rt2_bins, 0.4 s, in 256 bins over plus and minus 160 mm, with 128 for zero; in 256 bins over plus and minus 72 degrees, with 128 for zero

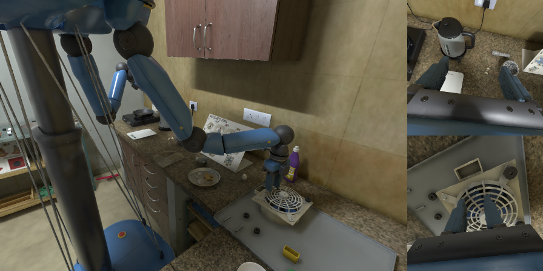R 390 -609 849, 0 0 -100, 93 -38 0, 33. L 513 338 1087, 70 -12 -71, -16 -99 0, 94. Base. Camera -283 -775 1326, 73 57 -39, 63 -78 3

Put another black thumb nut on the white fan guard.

0 92 124 129 128 127 203 165 128 128 128 128 128 128 0 128 128 128
